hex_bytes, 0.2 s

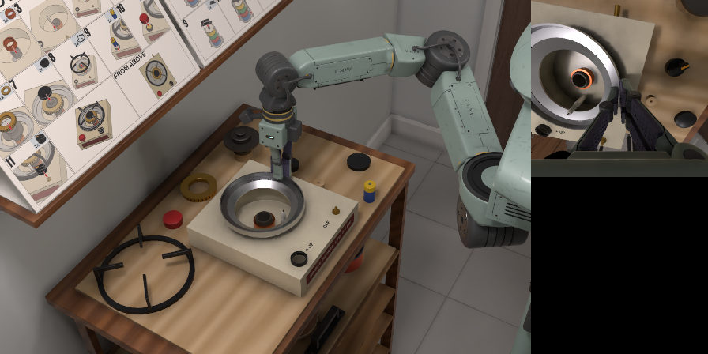R -40 1059 1125, -3 100 -6, 40 7 91, 2. Base. Camera 1172, -5 69 72, 100 7 0

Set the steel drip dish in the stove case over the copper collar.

7FD80587A800800800FFF800800800
